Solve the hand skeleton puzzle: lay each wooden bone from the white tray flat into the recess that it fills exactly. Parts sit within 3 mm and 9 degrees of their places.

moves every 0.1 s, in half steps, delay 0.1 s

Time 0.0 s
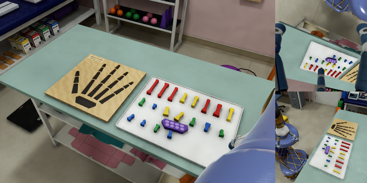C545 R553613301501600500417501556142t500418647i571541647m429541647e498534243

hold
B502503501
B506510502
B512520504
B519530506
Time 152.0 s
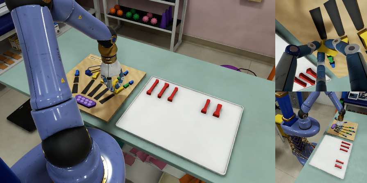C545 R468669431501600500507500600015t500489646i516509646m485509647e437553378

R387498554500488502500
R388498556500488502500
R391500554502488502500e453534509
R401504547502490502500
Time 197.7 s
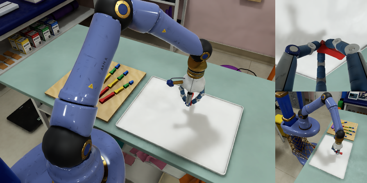C545 R548669408501600500536499593017t500489646i516509647m484510647e484564386

R372498527498486502500e419466491
R376498527498488502500e421472489
R374498529500488502500e425474485
R376498527500486502500
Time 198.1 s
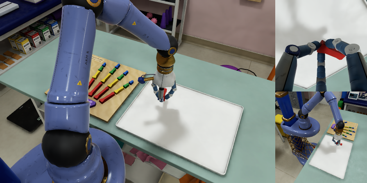C545 R521668414501600500527500596017t500489646i516509647m484510647e467556383

R377498524498486502500
R377498524498486502500
R376498527500488500500
R374498527500488500500t500501500i494499498e435492480
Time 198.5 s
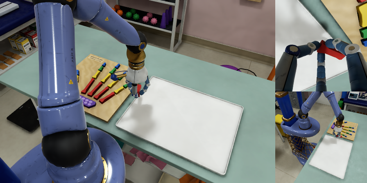C545 R498668419501600500518500598017t500489646i516509647m484510647e453551379

R377498524500486502500e437498482
R376498527500486502500
R376498527500486502500
R376498527500486502500
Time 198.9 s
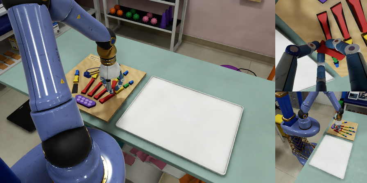C545 R468668425501600500507500600017t500489647i516510647m484509647e439550374

R378500526500488502500
R377500524500488500500
R383502524500488500500e447520492
R401508521500488502500e454522499
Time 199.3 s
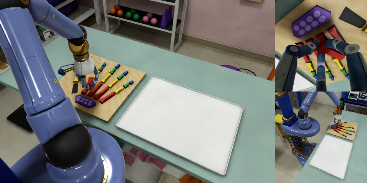C545 R445668431501600500499500600017t500489647i516510647m484509647e428551371

R423518517500490502500
R449528512
R468532506502498502500
R486522503502498502500
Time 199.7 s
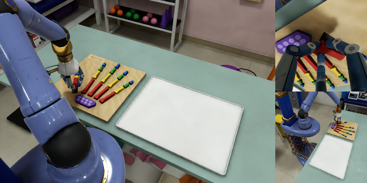C545 R427672435501600500492500600017t500489647i516510647m484509647e419557372

hold
hold
hold
hold
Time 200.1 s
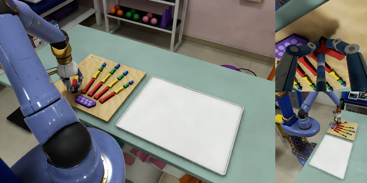C545 R426674435500600501492499600017t500489647i516510647m484509647e419558373

R500508500500498500500
R502516498500496500500
R502518500500496500500
R500514500
R500512500
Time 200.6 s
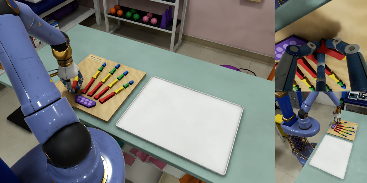C545 R426677435500600500490500599017t500489647i516510647m484509647e419559375

R502508500
R502504500
hold
hold
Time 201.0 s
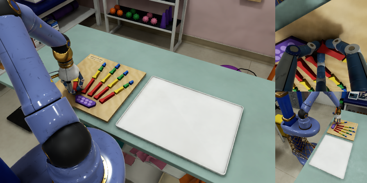C545 R426679435500600501489499599017t500489647i516509647m484509647e419560376

Ri497499499m503499499
Rt500499500i500499500m501500500
Ri501500500m499501500
Rt500498500i502501500m498501500
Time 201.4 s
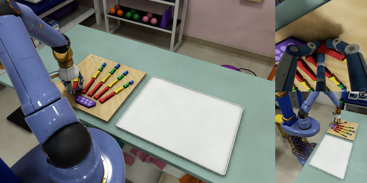C545 R426679435500600501489499599017t500489647i516510647m483509647e419560376

Rt500498500i502502500m498501500
Rt500497500i503502500m497502500
Rt500488500i508505500m492505500
Rt500489500i509505500m491505500
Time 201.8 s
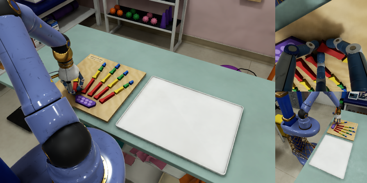C545 R426679435500600501489499599021t500486647i518510647m482510647e419560376

Rm493504500
Ri502501500m498501500
R500492500i498499500m502499500
R500476500t500502499i497499499m503499499
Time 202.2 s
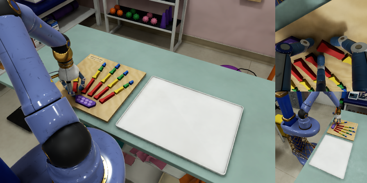C545 R426679435500600501489499599041t500475647i526515647m474515647e419560376

R496464498t500503499i497498499m504498499
R492464499i497498499
R482454497t500499501i501500501m500500501
R470432494t500501500i498499500m502499500e495476460
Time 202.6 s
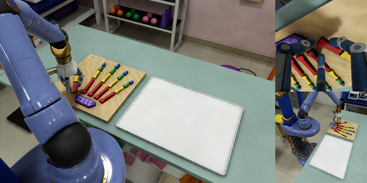C545 R425673435500600501490499599034t500477646i523513646m477513646e419557373

R465418492t500498501i500500501m500500501e497472454
R465420492i499499500m501499500e501474460
R472434496e502480470
R482456497t500499500
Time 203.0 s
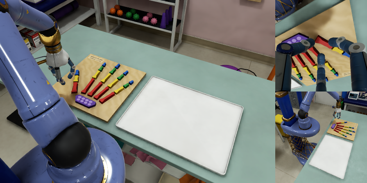C545 R418657433500600501490499599034t500476647i522513646m478513647e419551364

R490478499
R496492500
hold
hold
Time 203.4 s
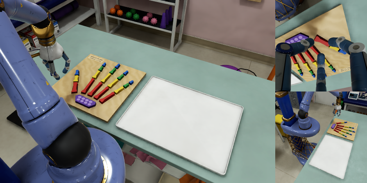C545 R416651433500600501490499599035t500475647i522512646m478513646e419549361

hold
hold
hold
hold
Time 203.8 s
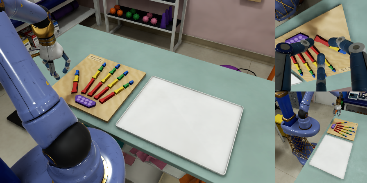C545 R416651433500600501490499599035t500475647i522512646m478513646e419549361

hold
hold
hold
hold
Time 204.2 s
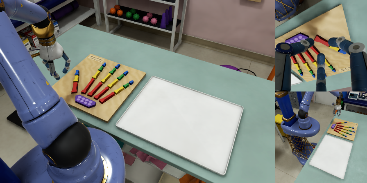C545 R416651433500600501490499599035t500475647i522512646m478513646e419549361

done
